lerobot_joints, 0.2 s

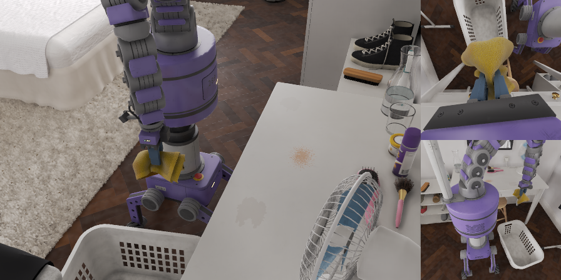R joints 69 15 10 29 -40 8 -56, 149 -430 854, -1 0 -100, -17 99 0, 19. Torso joints 105. Base. Camera 663 -1220 1678, -30 71 -64, 93 36 -4
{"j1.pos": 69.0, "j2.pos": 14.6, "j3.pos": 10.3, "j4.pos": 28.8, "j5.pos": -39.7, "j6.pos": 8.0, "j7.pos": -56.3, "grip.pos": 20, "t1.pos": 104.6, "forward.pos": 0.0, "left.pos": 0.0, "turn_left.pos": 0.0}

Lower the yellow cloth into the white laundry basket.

{"j1.pos": 68.9, "j2.pos": 14.6, "j3.pos": 10.4, "j4.pos": 28.9, "j5.pos": -39.9, "j6.pos": 8.0, "j7.pos": -56.7, "grip.pos": 12, "t1.pos": 104.6, "forward.pos": 0.0, "left.pos": -0.1, "turn_left.pos": 0.0}
